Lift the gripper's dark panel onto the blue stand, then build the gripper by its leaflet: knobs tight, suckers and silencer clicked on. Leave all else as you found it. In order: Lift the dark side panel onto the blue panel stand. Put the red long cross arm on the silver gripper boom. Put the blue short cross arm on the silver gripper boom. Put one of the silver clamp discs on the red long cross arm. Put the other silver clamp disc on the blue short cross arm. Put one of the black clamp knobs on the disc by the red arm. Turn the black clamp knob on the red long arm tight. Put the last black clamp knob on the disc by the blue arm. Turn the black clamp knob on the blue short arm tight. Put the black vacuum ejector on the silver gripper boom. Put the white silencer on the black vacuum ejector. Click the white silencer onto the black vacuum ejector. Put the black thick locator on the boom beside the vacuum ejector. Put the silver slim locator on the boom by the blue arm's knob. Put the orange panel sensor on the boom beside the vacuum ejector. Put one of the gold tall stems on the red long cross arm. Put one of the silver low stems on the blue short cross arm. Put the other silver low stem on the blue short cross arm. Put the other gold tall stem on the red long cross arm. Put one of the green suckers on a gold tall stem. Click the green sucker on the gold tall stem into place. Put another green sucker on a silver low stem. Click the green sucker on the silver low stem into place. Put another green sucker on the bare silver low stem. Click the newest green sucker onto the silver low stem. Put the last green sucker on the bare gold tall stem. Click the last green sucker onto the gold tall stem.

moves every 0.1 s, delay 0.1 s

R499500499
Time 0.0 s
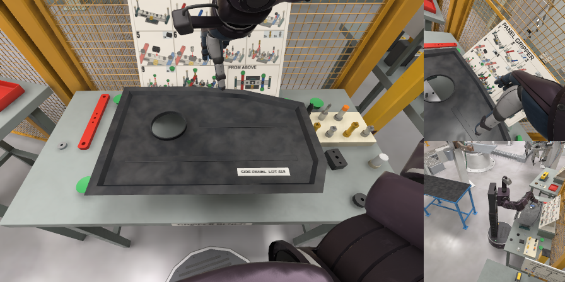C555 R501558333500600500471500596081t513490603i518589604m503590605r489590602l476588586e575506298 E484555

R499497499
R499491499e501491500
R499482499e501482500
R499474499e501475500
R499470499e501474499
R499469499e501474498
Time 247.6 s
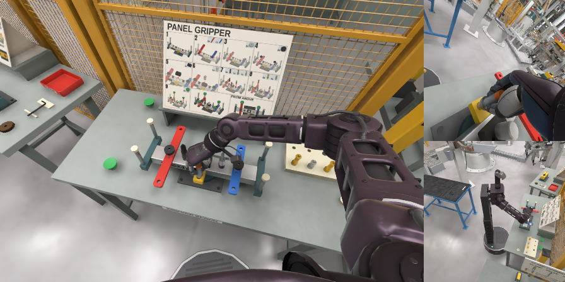C555 R489645321496600497404496472010t512525604i520548605m505548605r491535547l482535543e569580307 E492555

R497501499
R498501499
R499503499
R499504499
R499504499
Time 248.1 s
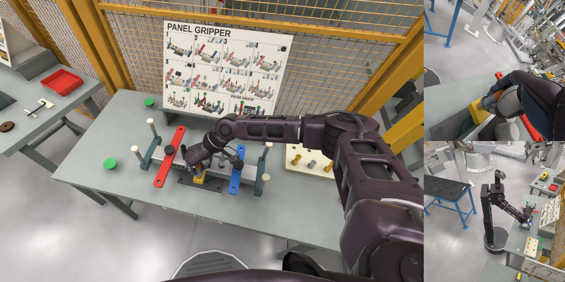C555 R489645321497600497404497472010t512525604i520548605m505548605r491535547l482535543e568580307 E492555

hold
hold
hold
R499504499
R499508499e498502500
R499511499e497503500
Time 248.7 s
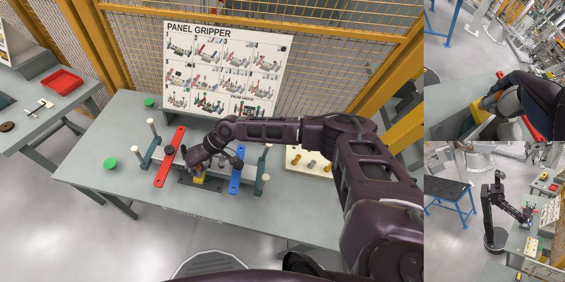C555 R489647321497600497404497472010t512525604i520548605m505548605r491535547l482535543e568581307 E492555

R499510499
R500507498
R500503499
hold
hold
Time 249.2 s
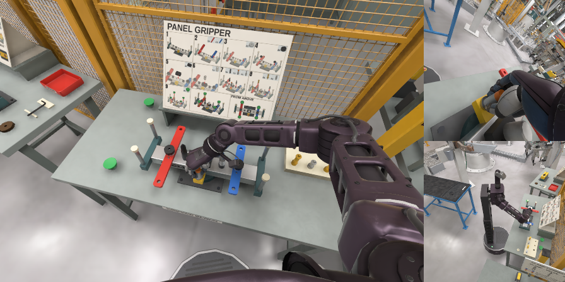C555 R489651321497600497404496472010t512525604i520548605m505548605r491535547l482535543e567583307 E492555

hold
Rt501507499i499496499m500497499
Rt500499500i500499500m500499500
Rt500498500i500502500m500502500
Rt500496500i500504500m500504500
Rt500490500i500513500m500514500r500500501l500500501
Ri500514499m500515499r500499505l501498502
Rt500496500i500509499m500509499r500499504l500498504
Ri500503500l500499503
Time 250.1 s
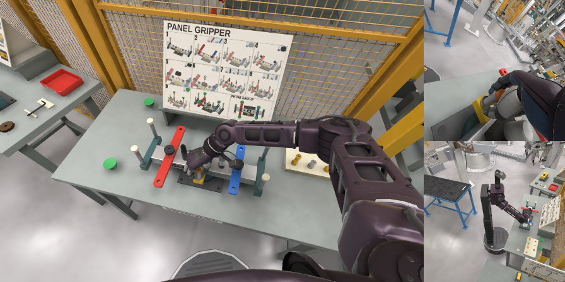C555 R489651321497600497404497472031t512516604i520559606m505560605r492535548l482534544e567583307 E492555

Rr500498503l500500502
Rl500501503
R499499499r500499503
Rl500500501
R499487499l500500501
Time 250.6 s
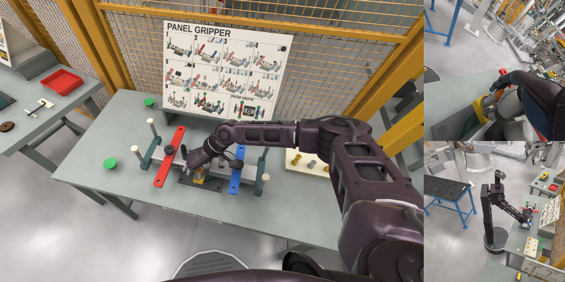C555 R489651321497600497404497472034t512516604i520563606m505563605r492533554l482534548e567583307 E492555

R499465499r500501501
R510454497500502500500
R529461491500504500500
R547476488500506500500l501499500e548478480
R556487488500507499500
